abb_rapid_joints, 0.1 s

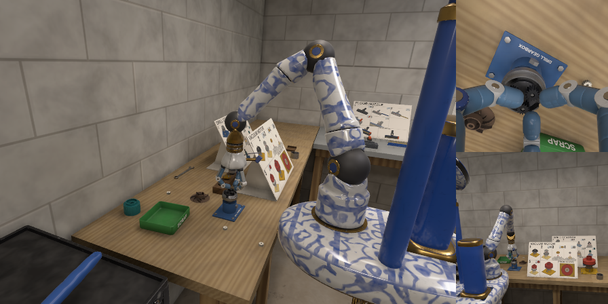R joints 48 26 47 123 -29 43 -70, 427 -47 966, 0 -1 -100, 1 100 -1, 19, tips 0 -18 132, 15 8 132, -15 8 132. Torso joints 581. Base. Camera 106 794 1416, 36 -87 -32, -92 -39 3
MoveAbsJ [47.6,25.6,47.5,123.2,-28.7,42.7,-70.4], vmax, fine, tool0;
g_MoveTo 18.9;
Set_thumb [0.0,-17.9,132.4];
Set_index [15.2,8.1,132.3];
Set_middle [-15.1,8.3,132.3];
Set_torso [581.2];
Set_base [0.0,0.0,0.0];

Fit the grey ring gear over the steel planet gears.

MoveAbsJ [55.0,19.2,51.3,124.5,-21.8,45.4,-75.5], vmax, fine, tool0;
g_MoveTo 41.3;
Set_thumb [0.0,-30.9,132.4];
Set_index [27.2,15.2,132.3];
Set_middle [-27.0,15.3,132.3];
Set_base [-0.1,-0.1,0.0];
